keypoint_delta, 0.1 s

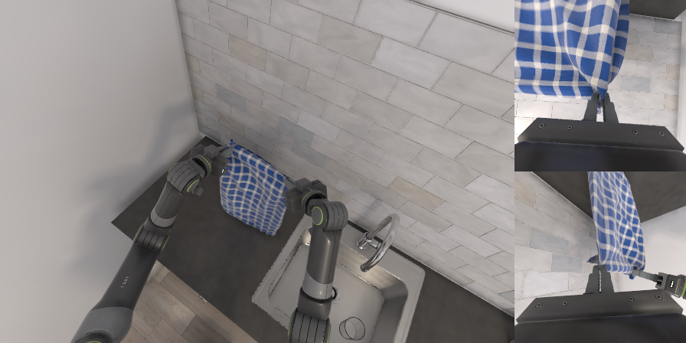R 135 679 422, -32 56 76, -92 1 -39, 2. L -59 683 546, 50 38 78, -84 0 54, 9. Camera 1267, 5 83 56, 100 -6 0

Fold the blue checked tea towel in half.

R489509481491503495500503497 L486507481502505496494505501
